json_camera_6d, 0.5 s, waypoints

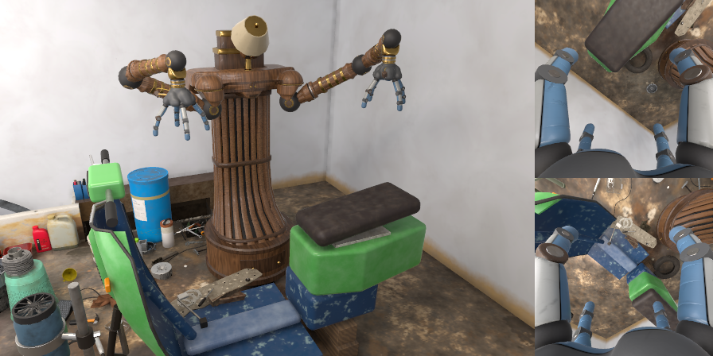R -363 -207 1689, 0 92 39, 92 -15 35, 195, tips 0 -110 179, 109 0 179, 0 109 179, -109 0 179. L 544 -352 1849, 0 92 39, -92 15 -35, 195, tips 0 110 179, 110 0 179, 0 -110 179, -110 0 179. Camera 1390, 0 -92 -39
{"right": {"position": [-0.363, -0.207, 1.689], "rotation": [-0.382, -0.358, 0.852, 0.924, -0.149, 0.351], "gripper": 0.195, "thumb": [0.000, -0.110, 0.179], "index": [0.109, 0.000, 0.179], "middle": [0.000, 0.109, 0.179], "ring": [-0.109, 0.000, 0.179]}, "left": {"position": [0.544, -0.352, 1.849], "rotation": [0.382, 0.359, -0.852, -0.924, 0.149, -0.352], "gripper": 0.195, "thumb": [0.000, 0.110, 0.179], "index": [0.110, 0.000, 0.179], "middle": [0.000, -0.110, 0.179], "ring": [-0.110, 0.000, 0.179]}}

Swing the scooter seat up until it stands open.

{"right": {"position": [-0.364, -0.116, 1.728], "rotation": [-0.382, -0.358, 0.852, 0.924, -0.149, 0.351], "gripper": 0.195, "thumb": [0.000, -0.110, 0.179], "index": [0.109, 0.000, 0.179], "middle": [0.000, 0.109, 0.179], "ring": [-0.109, 0.000, 0.179]}, "left": {"position": [0.544, -0.261, 1.887], "rotation": [0.382, 0.359, -0.852, -0.924, 0.148, -0.352], "gripper": 0.195, "thumb": [0.000, 0.110, 0.179], "index": [0.110, 0.000, 0.179], "middle": [0.000, -0.110, 0.179], "ring": [-0.110, 0.000, 0.179]}}
